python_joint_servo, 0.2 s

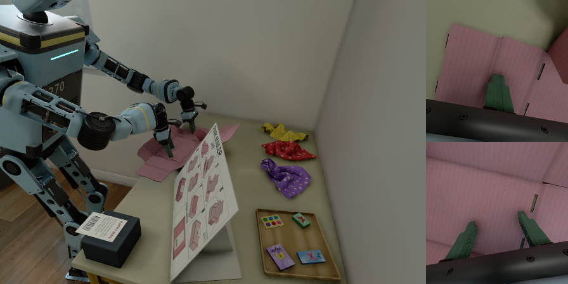R joints 76 1 -87 74 44 -78 70, 498 63 18, 31 4 -95, 12 -99 0, 68. L joints 58 31 -44 76 45 -80 13, 580 270 17, 23 -7 -97, -24 -97 1, 0. Torso joints 482. Base. Camera 706 -896 652, -1 86 -51, 100 5 7
right.servo_j([1.330, 0.019, -1.516, 1.293, 0.760, -1.353, 1.215])
right.gripper.move(0.068)
left.servo_j([1.011, 0.541, -0.761, 1.334, 0.790, -1.393, 0.229])
left.gripper.move(0.000)
torso.move(0.482)
base.move(0.000, 0.000, 0.000)

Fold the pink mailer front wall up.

right.servo_j([1.321, 0.019, -1.529, 1.316, 0.761, -1.350, 1.198])
left.servo_j([0.966, 0.598, -0.767, 1.423, 0.793, -1.404, 0.308])
